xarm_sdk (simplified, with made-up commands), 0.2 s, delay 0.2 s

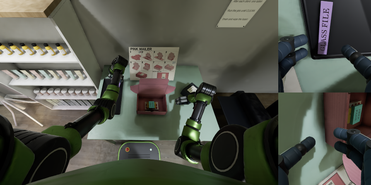R 442 -302 107, 6 63 -77, -3 77 63, 28, tips 0 -23 145, 12 22 146, -12 22 146. L 665 194 93, 0 0 -100, 17 98 0, 51, tips 0 34 145, 12 -33 146, -12 -34 147. Base. Head 0 60. Camera 101 -1 861, 50 0 -87, 0 -100 0
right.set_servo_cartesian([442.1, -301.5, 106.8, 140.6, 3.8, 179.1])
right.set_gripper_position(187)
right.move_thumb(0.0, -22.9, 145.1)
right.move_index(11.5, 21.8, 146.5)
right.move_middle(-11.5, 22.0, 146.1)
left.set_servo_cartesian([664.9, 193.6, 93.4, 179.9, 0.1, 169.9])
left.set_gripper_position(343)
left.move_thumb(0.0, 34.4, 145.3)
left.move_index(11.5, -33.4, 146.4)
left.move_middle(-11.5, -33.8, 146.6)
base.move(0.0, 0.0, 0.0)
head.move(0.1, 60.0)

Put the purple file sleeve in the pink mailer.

right.set_servo_cartesian([442.0, -301.8, 106.8, 140.6, 3.8, 179.1])
right.set_gripper_position(186)
right.move_thumb(0.0, -23.1, 145.0)
right.move_index(11.5, 21.6, 146.5)
right.move_middle(-11.5, 21.5, 146.1)
left.set_servo_cartesian([664.3, 194.4, 57.9, 179.9, 0.1, 169.9])
left.set_gripper_position(246)
left.move_thumb(0.0, 27.9, 145.3)
left.move_index(11.5, -28.1, 146.4)
left.move_middle(-11.5, -27.4, 146.7)
base.move(0.1, 0.0, 0.0)
